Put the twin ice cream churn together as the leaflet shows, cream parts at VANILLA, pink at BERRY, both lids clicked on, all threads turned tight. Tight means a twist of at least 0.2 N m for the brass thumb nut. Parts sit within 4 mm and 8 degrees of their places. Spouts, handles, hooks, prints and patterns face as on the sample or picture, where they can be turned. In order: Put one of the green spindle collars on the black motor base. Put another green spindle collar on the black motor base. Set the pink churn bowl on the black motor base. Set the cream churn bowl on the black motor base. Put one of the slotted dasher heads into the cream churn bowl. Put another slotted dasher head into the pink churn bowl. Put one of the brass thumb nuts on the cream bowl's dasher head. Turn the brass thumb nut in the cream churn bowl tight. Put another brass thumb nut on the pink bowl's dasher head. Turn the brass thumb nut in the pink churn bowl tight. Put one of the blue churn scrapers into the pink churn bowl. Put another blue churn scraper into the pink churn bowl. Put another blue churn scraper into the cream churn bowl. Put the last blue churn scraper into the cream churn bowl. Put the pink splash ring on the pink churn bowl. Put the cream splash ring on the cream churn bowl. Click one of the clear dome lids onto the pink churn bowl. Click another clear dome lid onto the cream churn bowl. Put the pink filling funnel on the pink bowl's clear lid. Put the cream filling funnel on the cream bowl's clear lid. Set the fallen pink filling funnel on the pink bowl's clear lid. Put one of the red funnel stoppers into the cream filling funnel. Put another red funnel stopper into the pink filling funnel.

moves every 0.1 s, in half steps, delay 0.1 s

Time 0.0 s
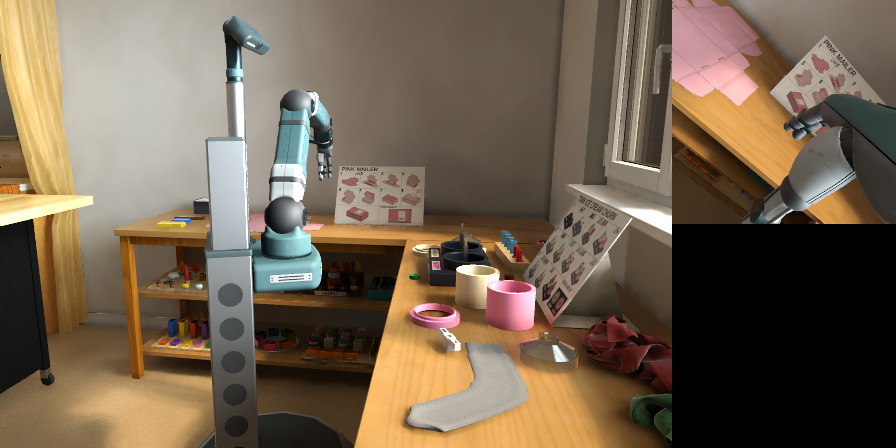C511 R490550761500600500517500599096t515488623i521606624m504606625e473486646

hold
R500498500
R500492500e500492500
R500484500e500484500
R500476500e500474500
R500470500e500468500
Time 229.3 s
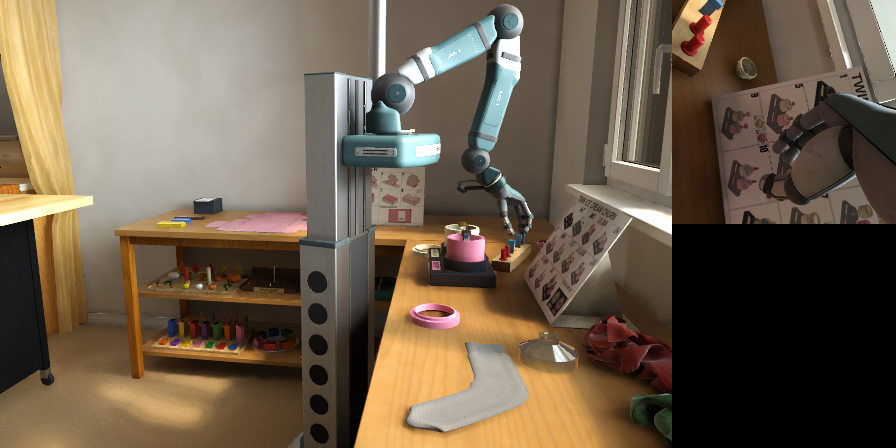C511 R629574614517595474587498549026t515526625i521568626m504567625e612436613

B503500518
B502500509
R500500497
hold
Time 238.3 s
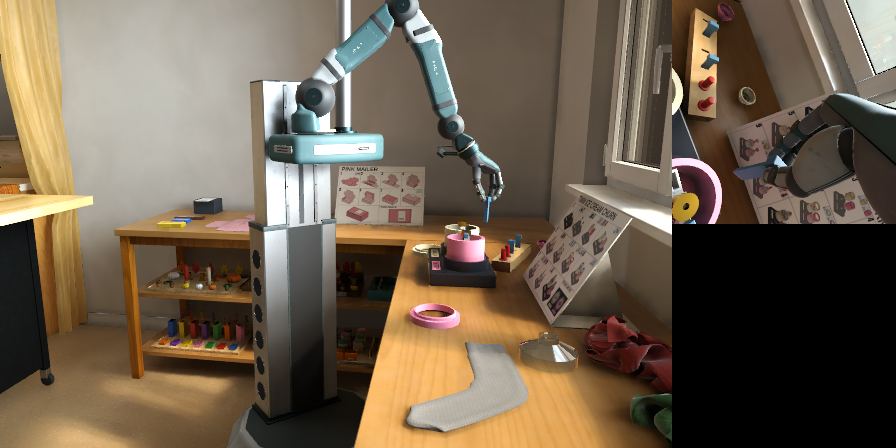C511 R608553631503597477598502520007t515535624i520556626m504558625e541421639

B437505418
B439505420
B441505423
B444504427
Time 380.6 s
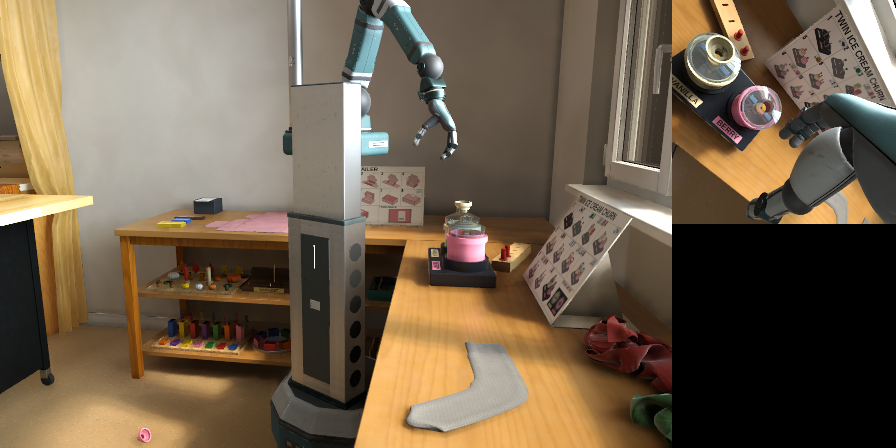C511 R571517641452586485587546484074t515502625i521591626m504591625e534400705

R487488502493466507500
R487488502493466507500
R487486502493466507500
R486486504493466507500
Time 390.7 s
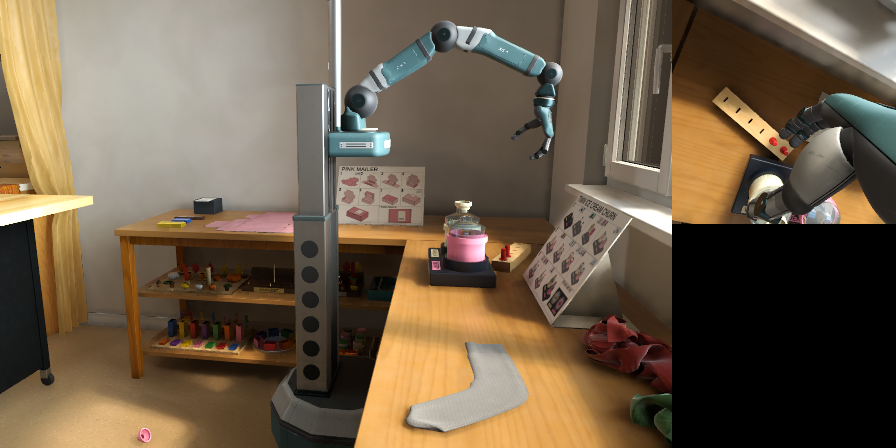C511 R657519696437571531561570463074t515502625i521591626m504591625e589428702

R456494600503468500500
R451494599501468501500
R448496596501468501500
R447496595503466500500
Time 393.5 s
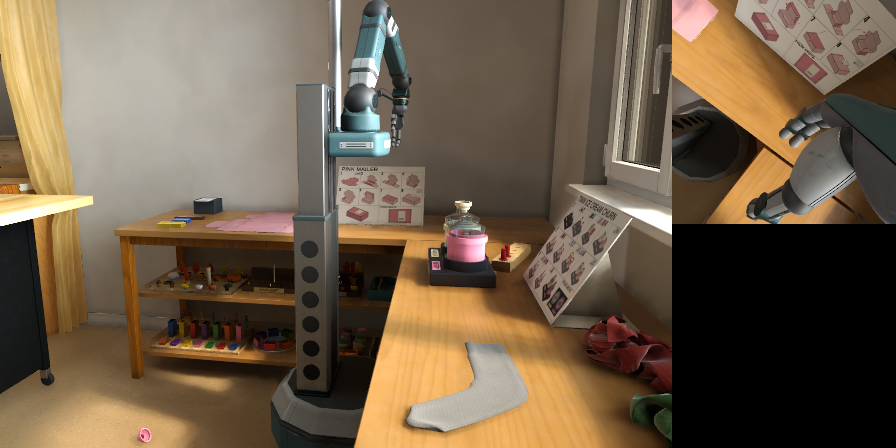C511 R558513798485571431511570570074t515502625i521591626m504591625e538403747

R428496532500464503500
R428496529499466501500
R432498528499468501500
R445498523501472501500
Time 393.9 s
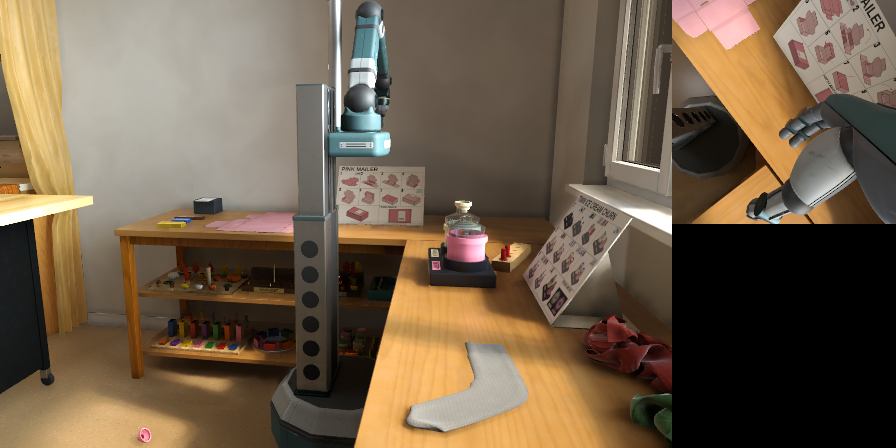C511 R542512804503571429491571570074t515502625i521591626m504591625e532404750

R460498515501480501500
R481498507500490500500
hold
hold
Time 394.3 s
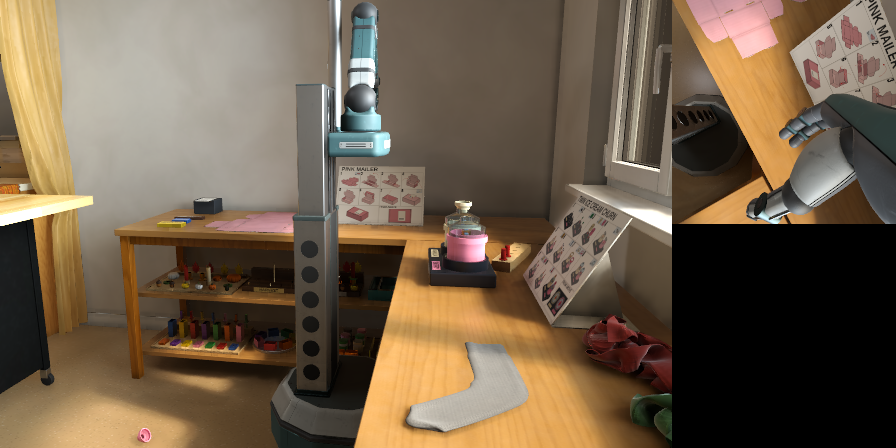C511 R537512806509571430484570569074t515502625i521591626m504591625e529404751

hold
hold
hold
R517500493500508500500
R536502487501518499500
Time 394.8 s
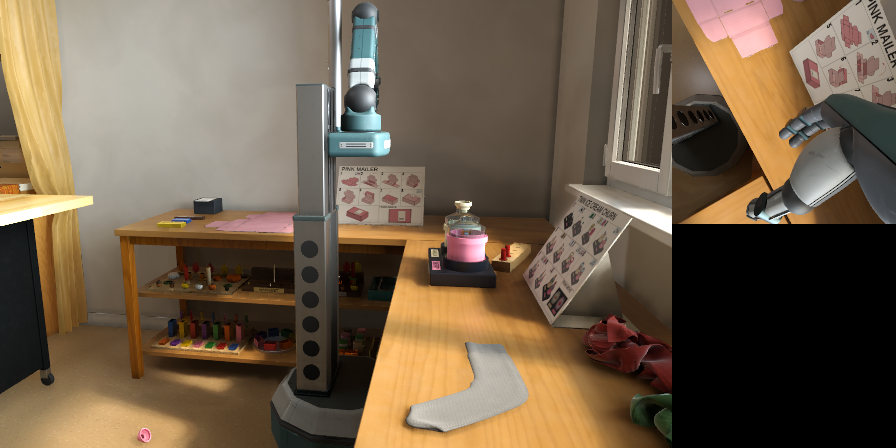C511 R537512806509571430485570569074t515502625i521591626m504591625e530404751

R553504480501528499500
R561504474500534497500
R565504473500536497500
R566504471500536497500
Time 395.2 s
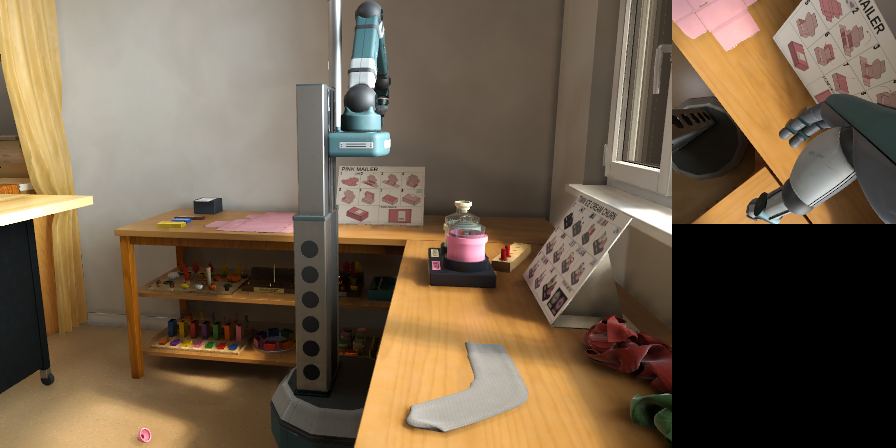C511 R549513802494571430501570571074t515502625i521591626m504591625e535403748

R565506470499536499500
R564506468499538499500
R562506467500538497500
R562504467500536497500
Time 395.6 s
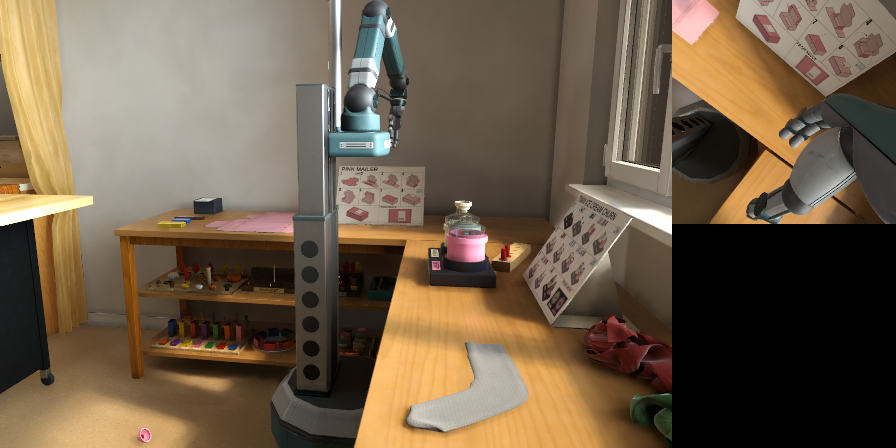C511 R563514795476571434522571567074t515502625i521591626m504591625e541403745

R563504466500536497500
R562504464500536497500
R562504461499536499500
R560504460499536499500
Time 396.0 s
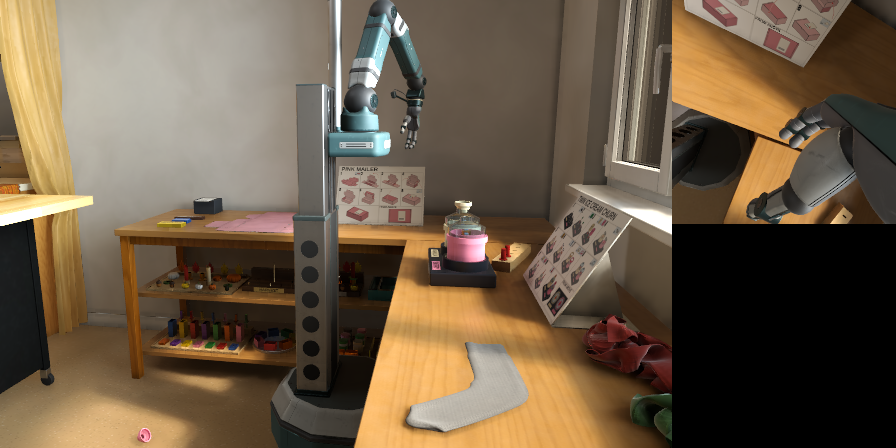C511 R576515788460571443541570559074t515502625i521591626m504591625e547403742

R562504459500536497500
R563504457500536497500
R561504456499536499500
R560506454499536499500
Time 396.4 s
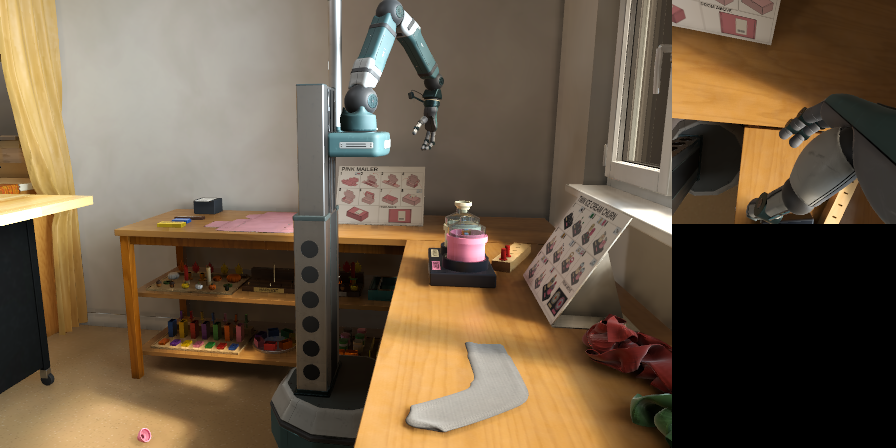C511 R590516779446572456556570545074t515502625i521591626m504591625e553404739

R560506452499536499500
R561504450499536499500
R561504447500536497500
R561506444500536497500
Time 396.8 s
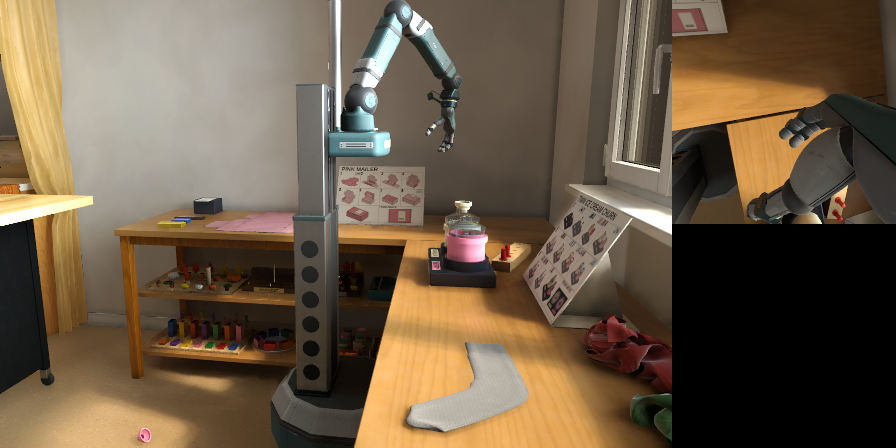C511 R603517769436572471566570527074t515502625i521591626m504591625e559406735

R559506443499536499500
R561504442499538499500
R561504439499538499500
R560504436499536499500
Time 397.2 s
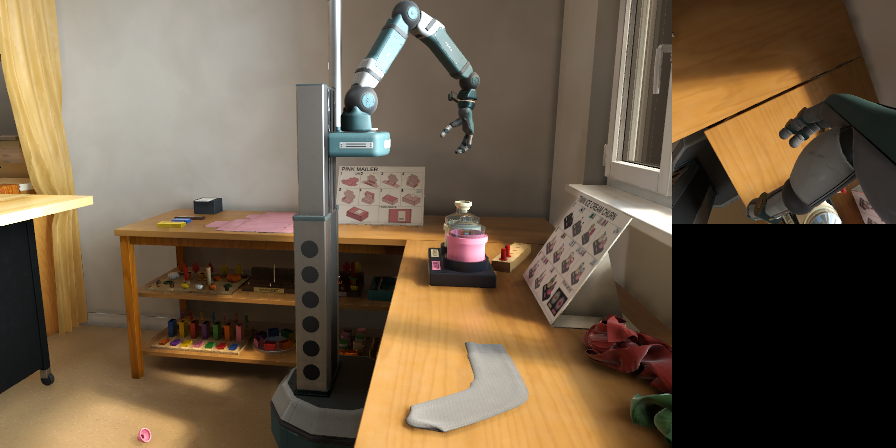C511 R616518756431572489572569507074t515502625i521591626m504591625e566408729

R560504433499536499500
R559506429499536499500
R557506428499536499500
R557506425499536499500
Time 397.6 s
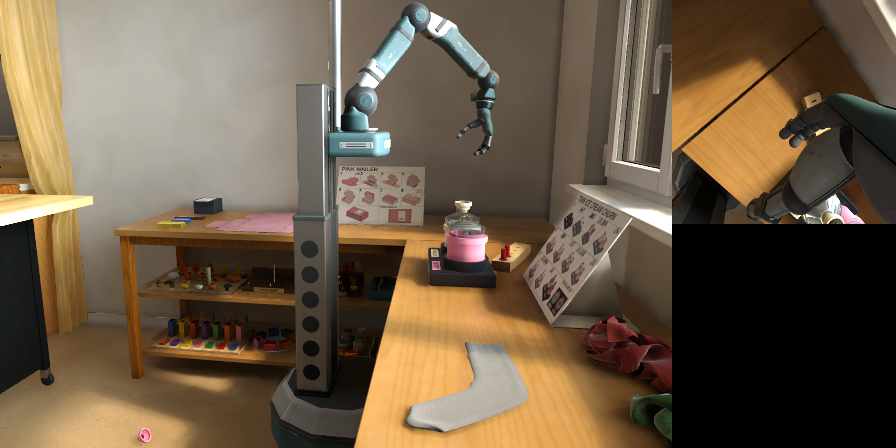C511 R629519742431572507571569486074t515502625i521591626m504591625e573412723

R557506422499536499500
R557506419499536499500
R555506415499536499500
R553506411499536499500
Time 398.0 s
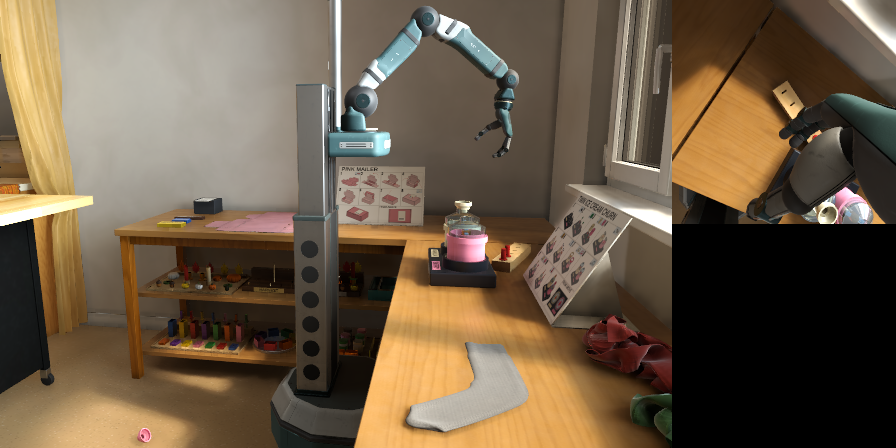C511 R642521725436573525565568466074t515502625i521591626m504591625e580417715

R552506410499538499500
R552506407499538499500
R549506404499536499500
R546506401499536499500
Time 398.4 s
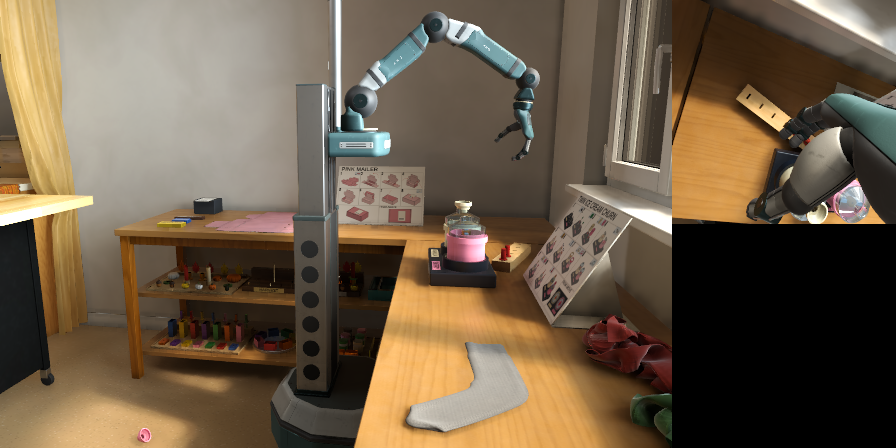C511 R654522706446574540553567449074t515502625i521591626m504591625e587424705

R543506399499536499500
R540506399499534499500
R537506399499534499500
R534506396499534499500
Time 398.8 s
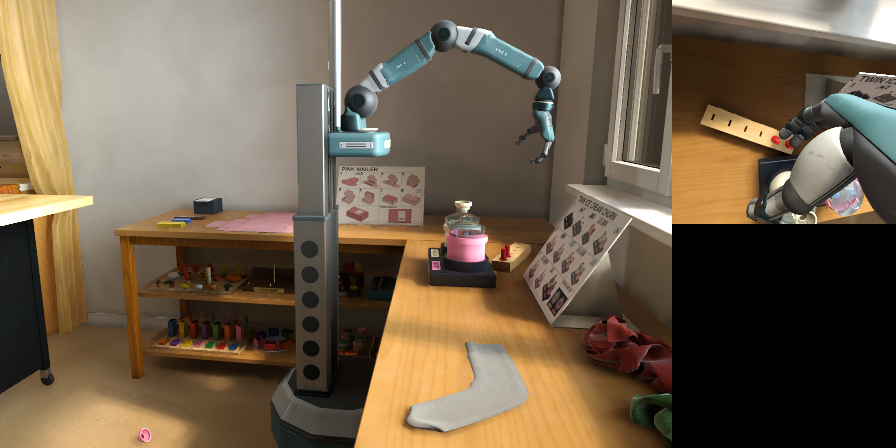C511 R664523684458574552538566436074t515502625i521591626m504591625e592434694

R530506395499532499500
R527506395499532499500
R526508397497532500500
R522506401497532500500
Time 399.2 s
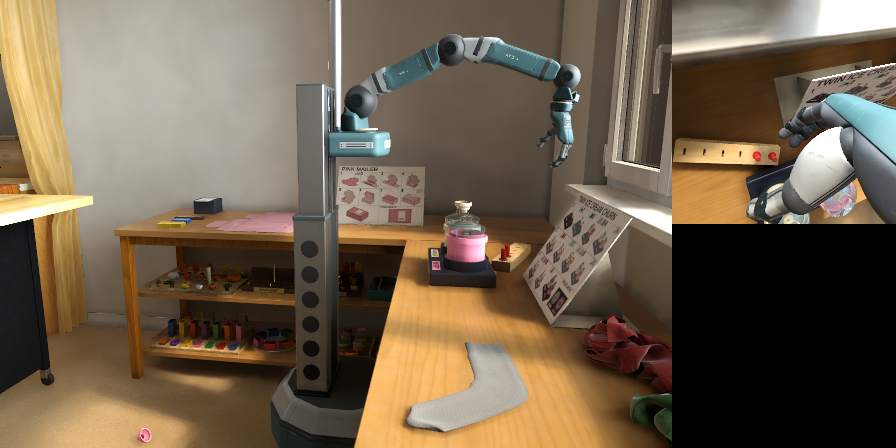C511 R671524662472575560521565427074t515502625i521591626m504591625e596449682

R516506417499526499500
R510504439499518499500
R504500469
R502500491500502500500
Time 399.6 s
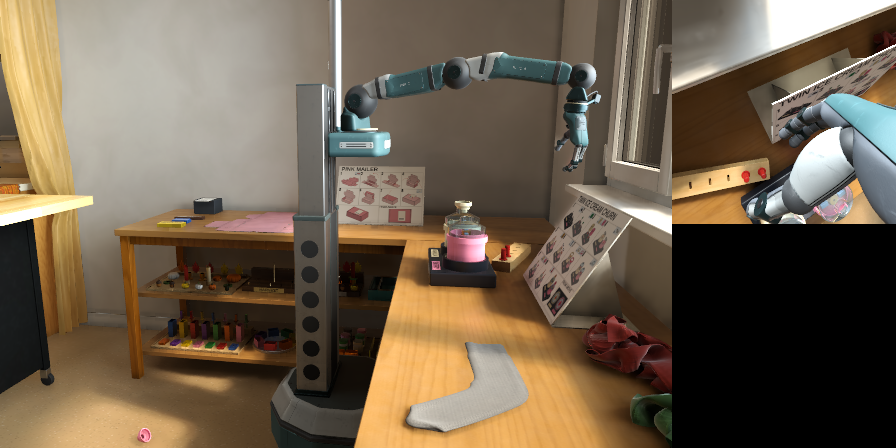C511 R674526646483576563508565424074t515502625i521591626m504591625e598466675

hold
hold
R492500515499496499500
R482500529498494496500
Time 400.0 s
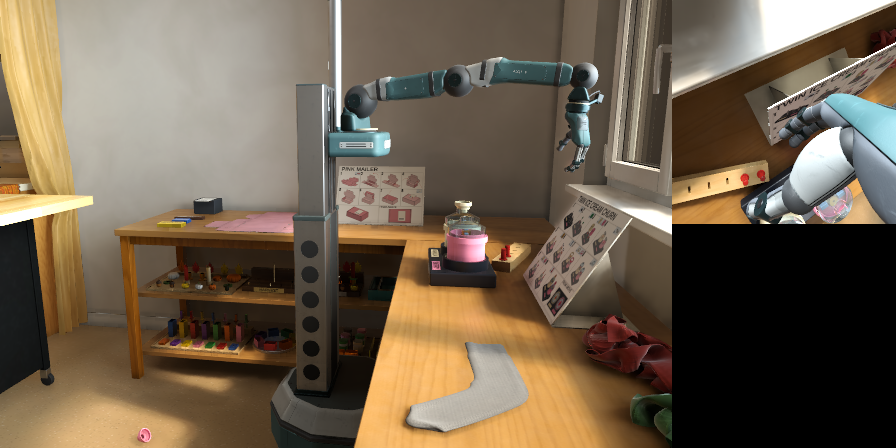C511 R675526646483576563508565424074t515502625i521591626m504591625e598462676

R472494542497490494500
R461496561497486492500
R450498576495482490500
R441500587495478488500
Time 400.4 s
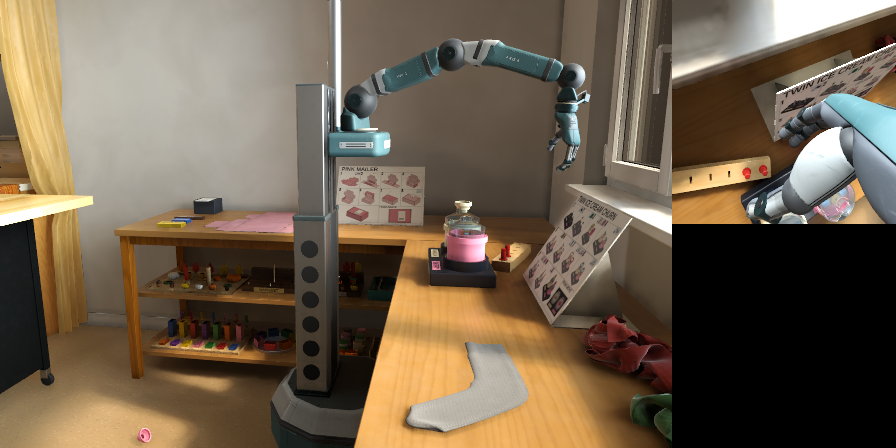C511 R668525656481578560518562424074t515502625i521591626m504591625e590437683

R437500591495476488500
R437500591495476490500
R439500588495476490500
R439500588495476490500
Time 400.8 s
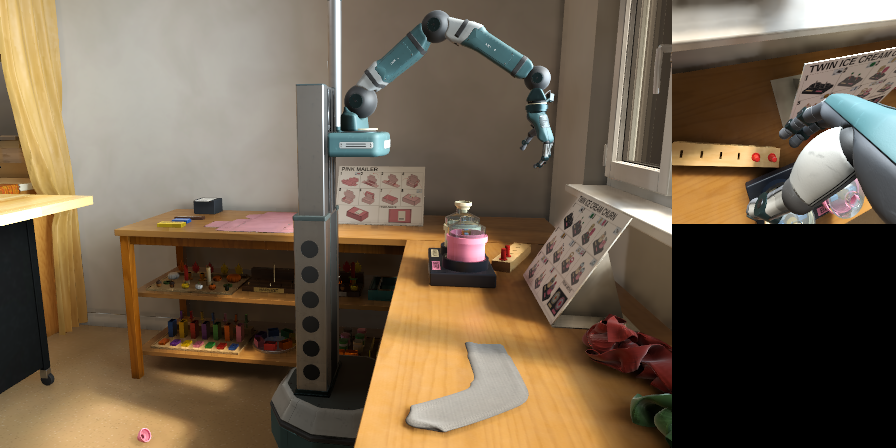C511 R655525675479582553537557426074t515502625i521591626m504591625e579418694

R438500590495474490500
R440500591495472490500
R440500591495472488500
R441500589495470488500
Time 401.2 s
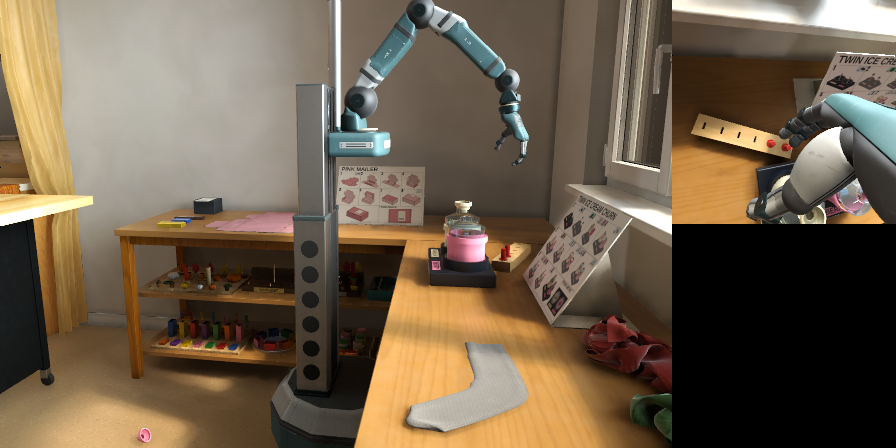C511 R641525694477586545556550434074t515502625i521591626m504591625e567408704

R444500586495470490500
R454500572497476492500
R469500553497482494500
R483500531500490497500
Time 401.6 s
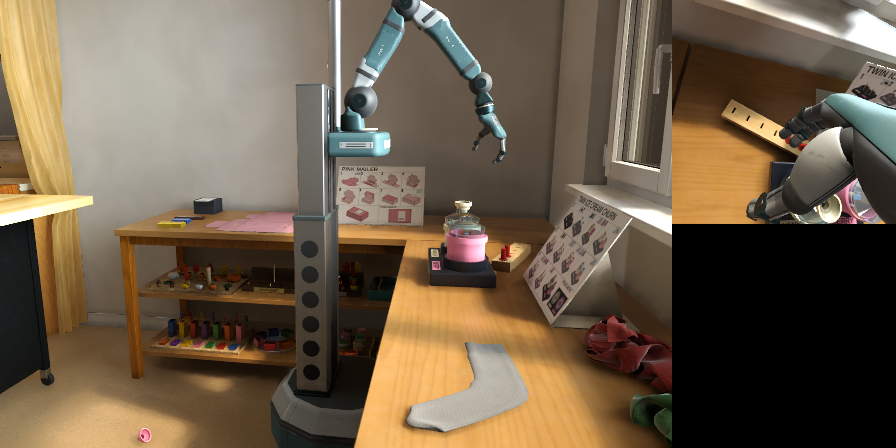C511 R630525709476589538572543445074t515502625i521591626m504591625e558403710

hold
hold
hold
hold
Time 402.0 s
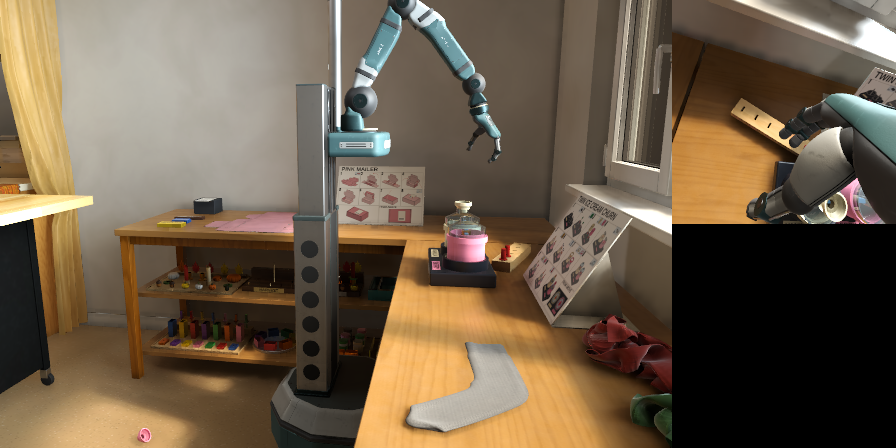C511 R629525712475590537574542447074t515502625i521591626m504591625e558402711

hold
B498500502
B495500507
B491500514
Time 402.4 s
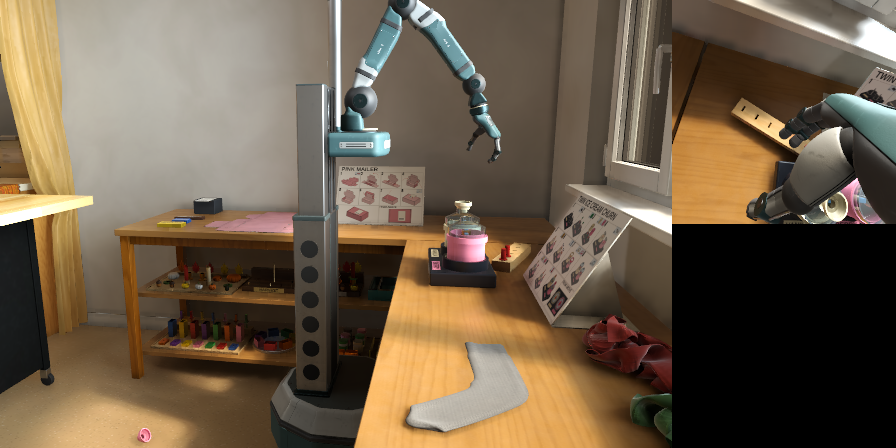C511 R628526713475589537574543448074t515502625i521591626m504591625e557402711

R497498500500500500500 B487500520
B484500525
R499498501 B480499530
B477499535
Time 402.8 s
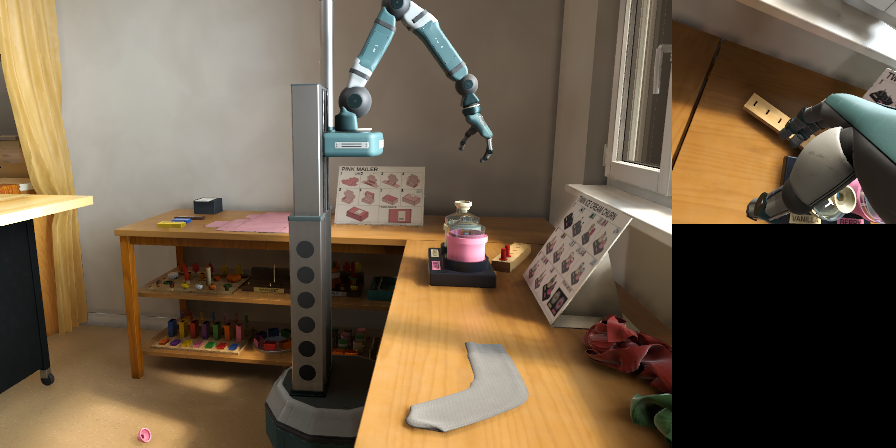C511 R621525723472589535577543453074t515502625i521591626m504591625e551402716

B473499539
B470499543
B467498549
B464498554
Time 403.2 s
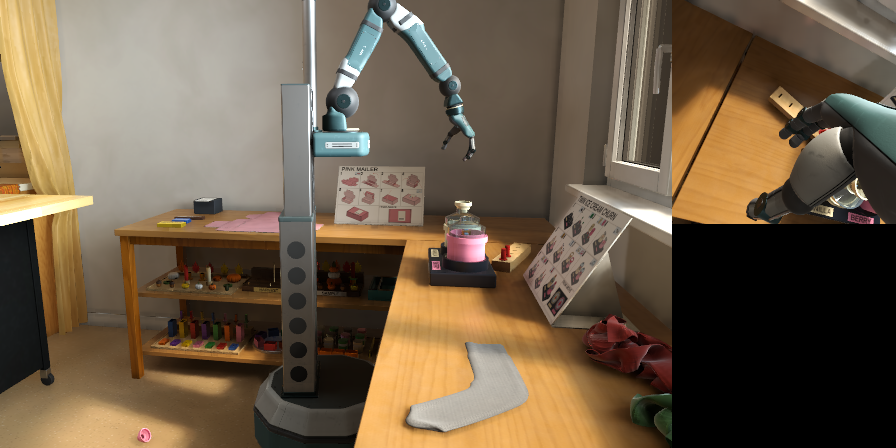C511 R607525739468589531583543463074t515502625i521591626m504591625e538402723

B461498558
B459498561
B456497566
R500500500 B453497570
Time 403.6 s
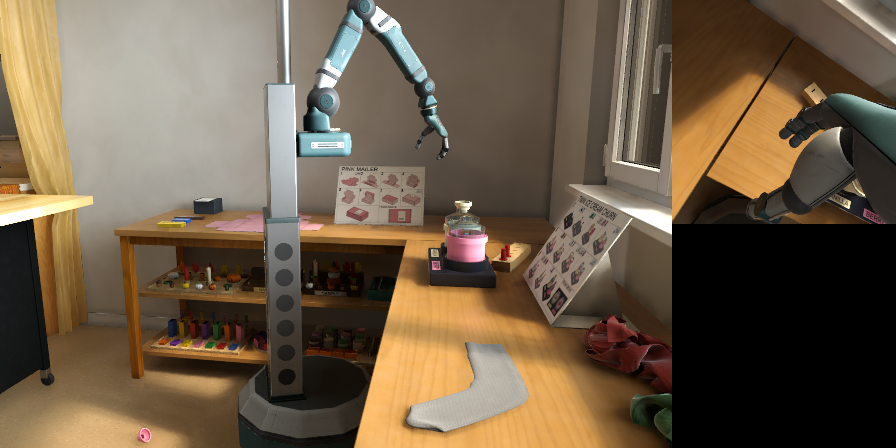C511 R584525758463589525588543479074t515502625i521591626m504591625e519402729

R499500501 B451497572
B450496575
B448496578
B446496579
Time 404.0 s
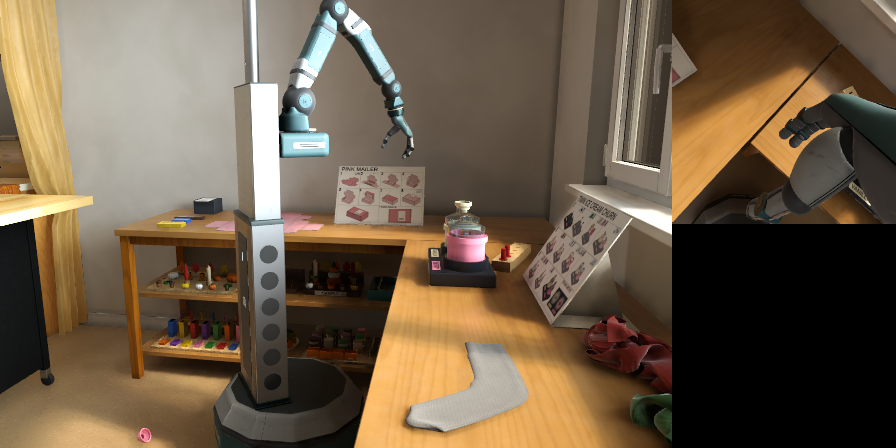C511 R551525776458589516590543500074t515502625i521591626m504591625e494402733

B445496581
B444495584
B443495585
B442495584
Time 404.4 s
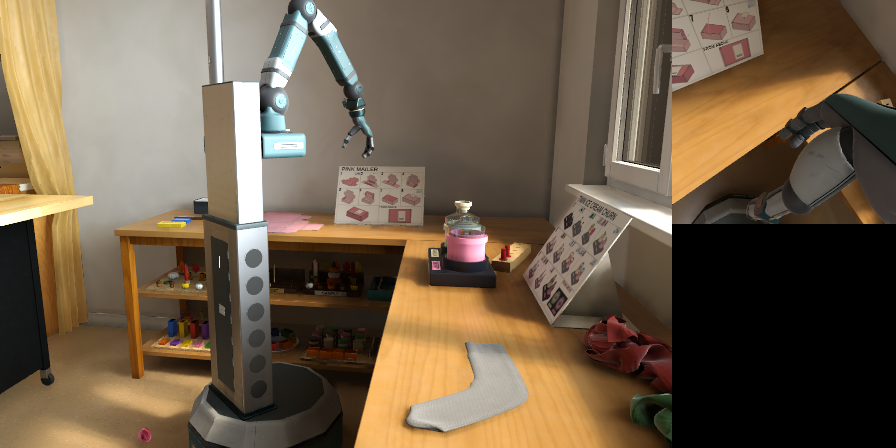C511 R510525786455589504588543522074t515502625i521591626m504591625e466402730

B442495584
B442495586
B442495586
B442495585
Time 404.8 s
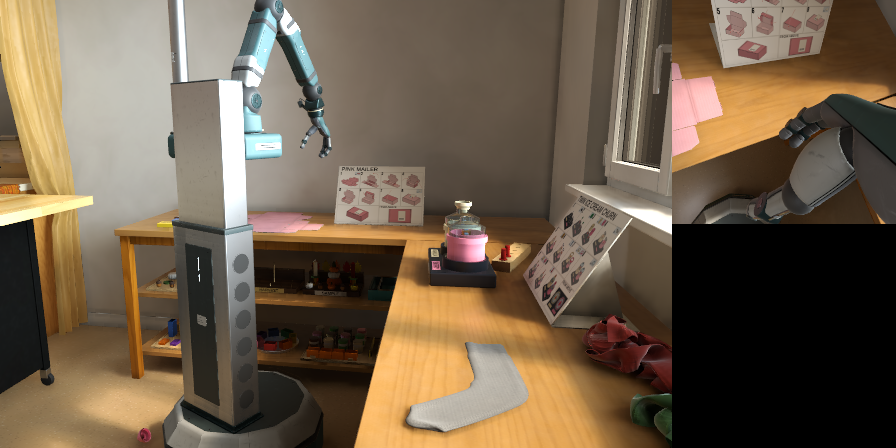C511 R468525785456589493579543544074t515502625i521591626m504591625e439402720

B443495584
B444495583
B445495581
B446495579
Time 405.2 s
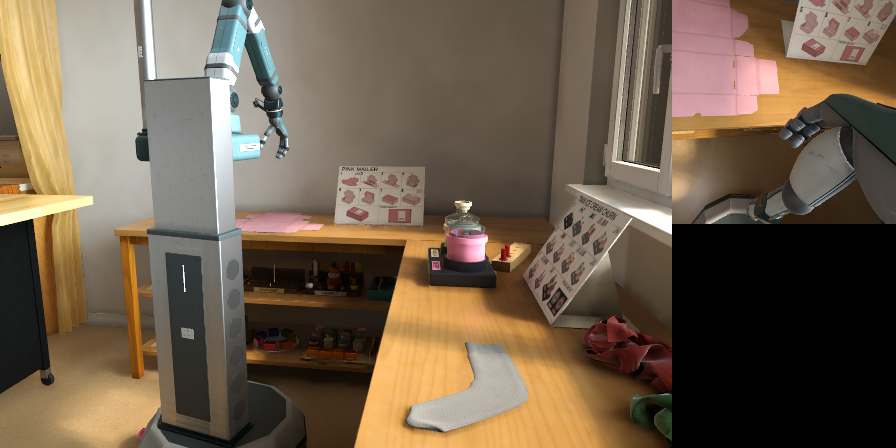C511 R427525773459589482565543563074t515502625i521591626m504591625e416402703

B447495577
B449495574
B451495570
B454496566
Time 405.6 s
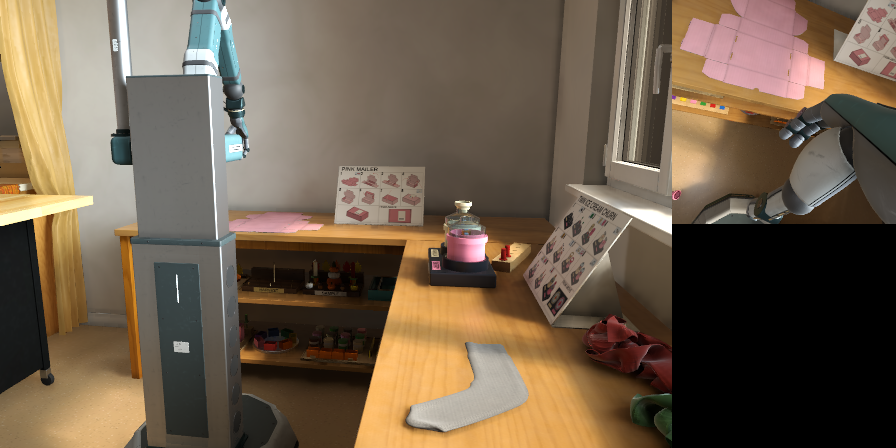C511 R394525754464589473549542576074t515502625i521591626m504591625e399402683

B456496562
B458496558
B460497554
B464497548
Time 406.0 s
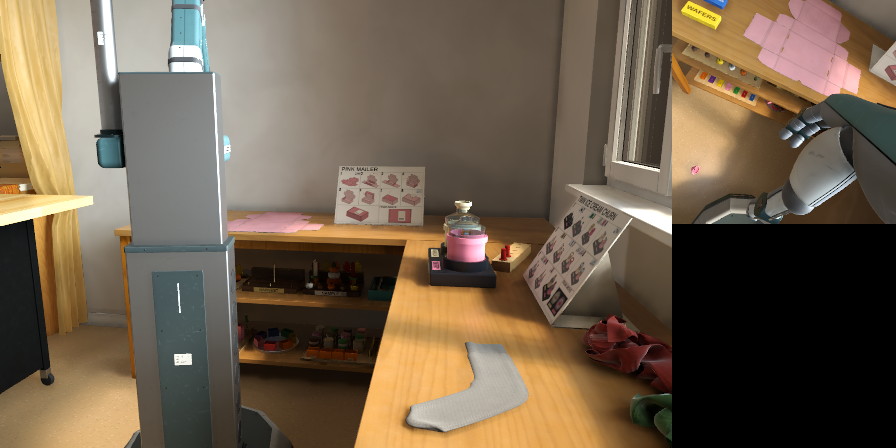C511 R370525733470589466533542584074t515502625i521591626m504591625e389402664

R501500501 B467498544
B470498538
R501500501 B473498533
B476499529
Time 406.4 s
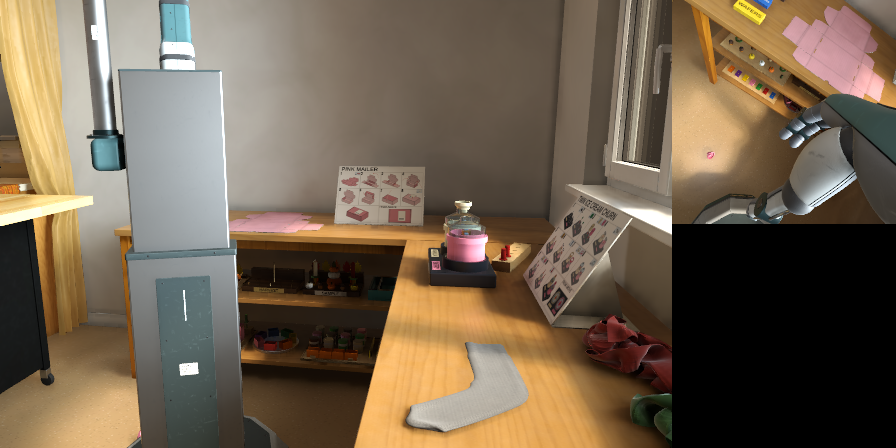C511 R355525714476589463520542588074t515502625i521591626m504591625e384402650

B480499523
B483499519
B487499516
R501500501 B490499511
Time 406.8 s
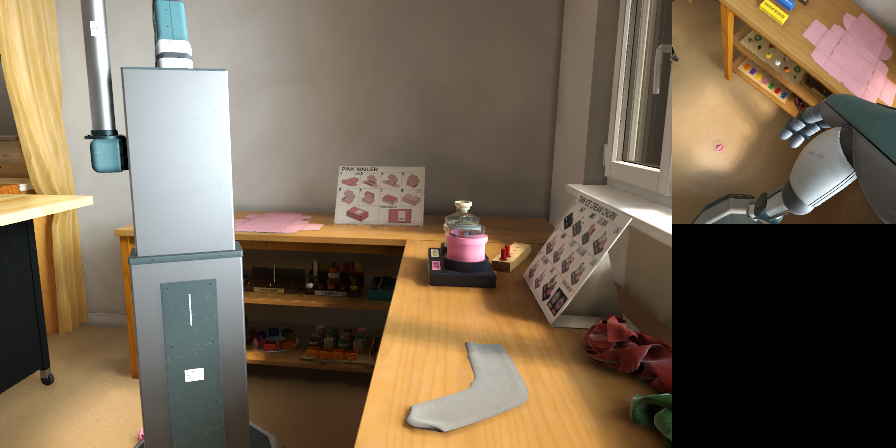C511 R350525704478589461514542589074t515502625i521591626m504591625e383402641

R501500501 B494499507
hold
hold
hold
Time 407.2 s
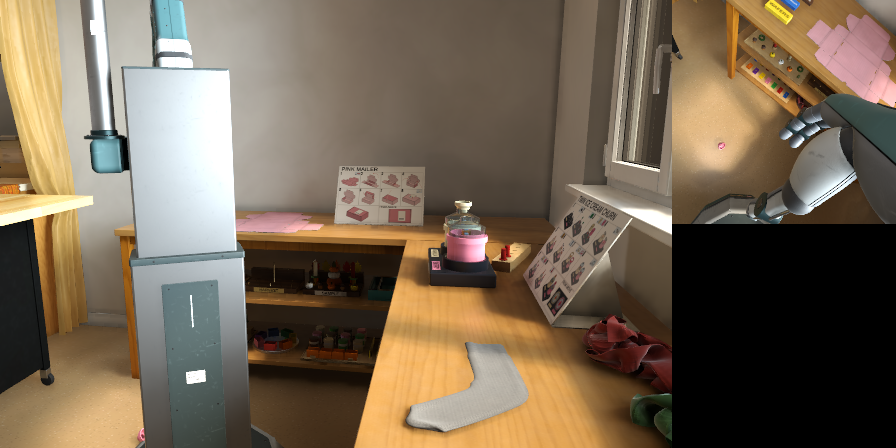C511 R350525702478589461513542590074t515502625i521591626m504591625e383402639

hold
hold
hold
hold
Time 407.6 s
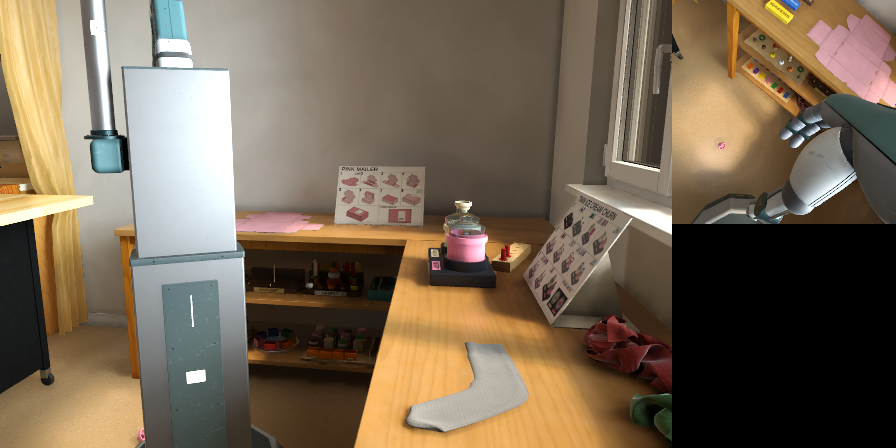C511 R349525702479589461513542590074t515502625i521591626m504591625e383402639

hold
hold
B500500500
R500506500
R500514500e500514500
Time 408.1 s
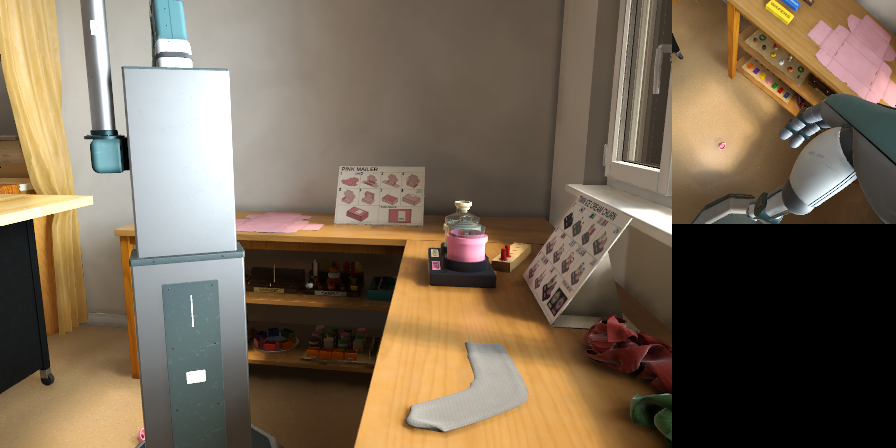C511 R349525702479589461513542590074t515502625i521591626m504591625e383403640

R500520500e501524499
R500526500e501530496
R500532500e501534499
R500540500e500540500
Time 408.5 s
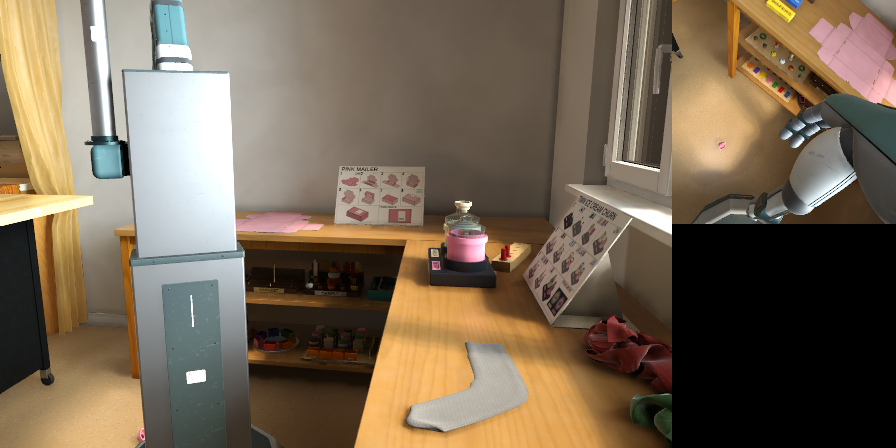C511 R349531702479589461513542590074t515502625i521591626m504591625e383409639

R500546500e499544504
R500552500e496546507
R500550500e497544506
R500544500e500542503
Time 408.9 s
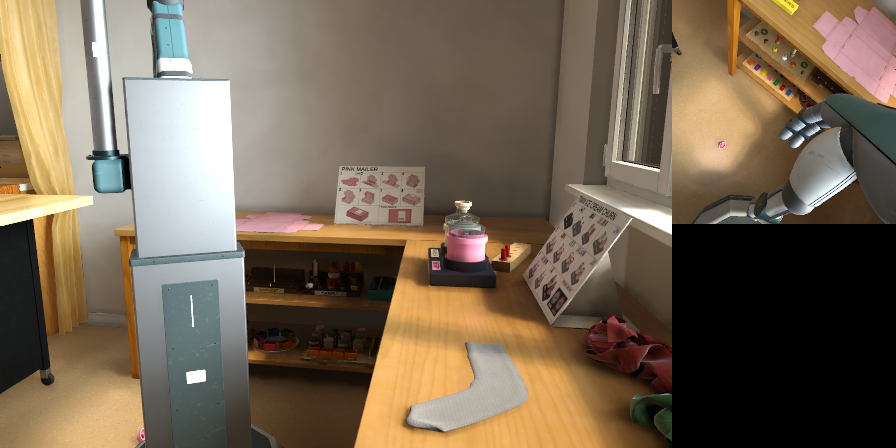C511 R349541702479589461513543590074t515502625i521591626m504591625e382418641

R500542500e500540500
R500540500e500542500
R501538501e503540497
R501538501e501540499
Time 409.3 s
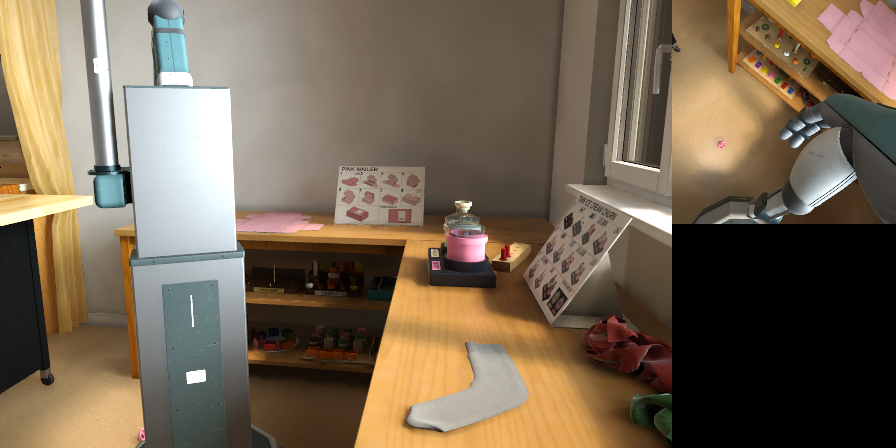C511 R349550702479589461513543590074t515502625i521591626m504591625e382427641

R500538500e501540499
R500542500e500542500
R500544500e499542501
R500542500e499542501
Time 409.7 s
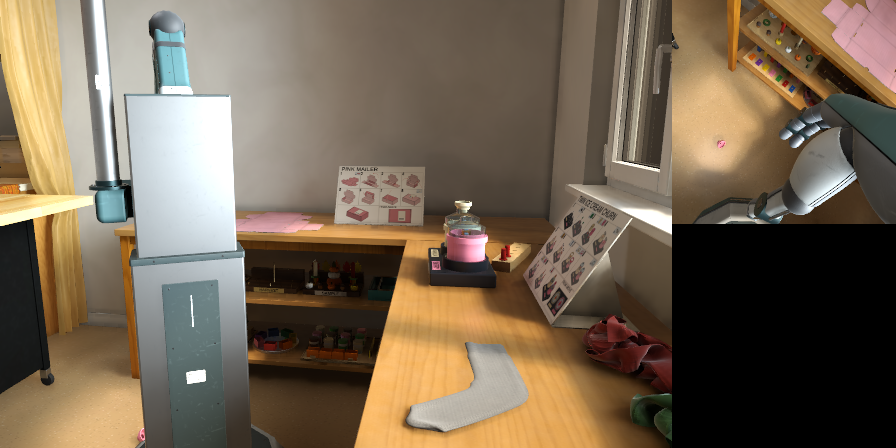C511 R349559702479589461513542590074t515502625i521591626m504591625e382436641

R500540500e500540500
R500540500e501540499
R500540500e501540499
R500538500e501540499
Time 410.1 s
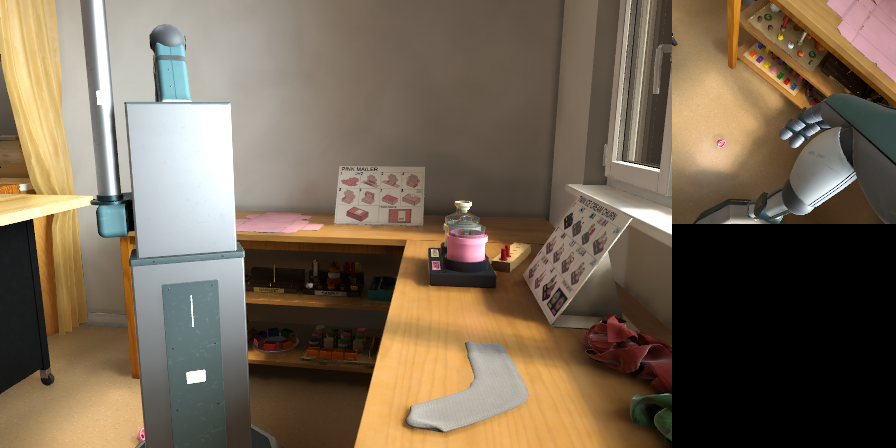C511 R349568702479589461513542590074t515502625i521591626m504591625e382445641

R500538500e501540499
R500542500e500542500
R500542500e500542500
R500540500e501540499
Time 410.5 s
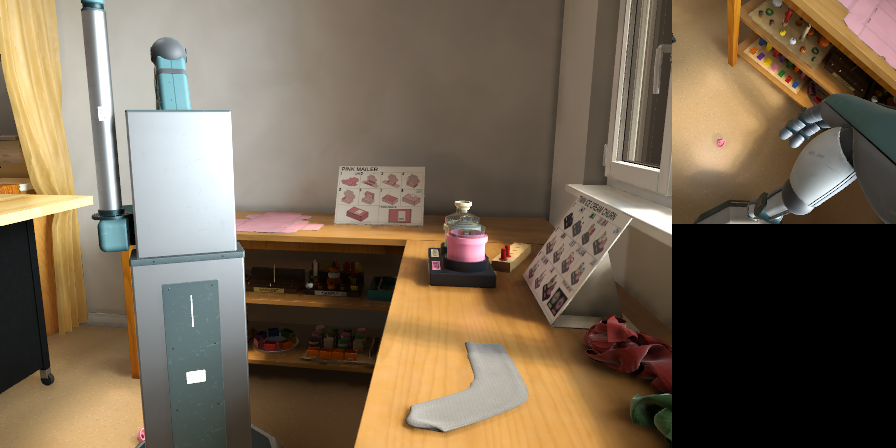C511 R349577702479589461513543590074t515502625i521591626m504591625e382454641

R501542499e500542500
R501542499e500542500
R501542501e500542500
R501542501e500542500
